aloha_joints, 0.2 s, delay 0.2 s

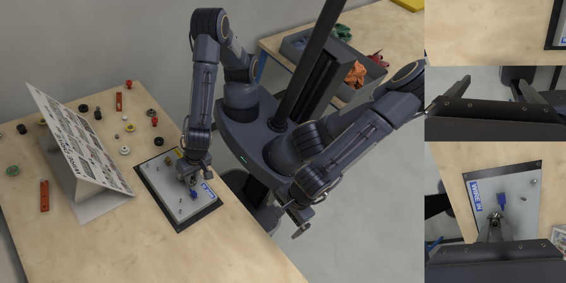R joints -33 52 2 101 -27 42 -34, 395 43 925, 0 0 -100, 100 4 0, 21. L joints -10 -5 -35 138 -32 42 -2, 241 331 994, 0 0 -100, 0 -100 0, 110. Torso joints 584. Base. Camera 726 474 1791, -43 -48 -77, -84 52 15
[-0.174, -0.089, -0.617, 2.402, -0.564, 0.737, -0.037, 1.00, -0.582, 0.909, 0.038, 1.762, -0.476, 0.739, -0.602, 0.19, 0.584, 0.000, 0.000, 0.000]

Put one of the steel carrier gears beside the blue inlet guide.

[-0.174, -0.089, -0.617, 2.403, -0.564, 0.737, -0.037, 1.00, -0.579, 0.932, 0.030, 1.763, -0.484, 0.713, -0.596, 0.00, 0.584, 0.000, 0.000, 0.000]
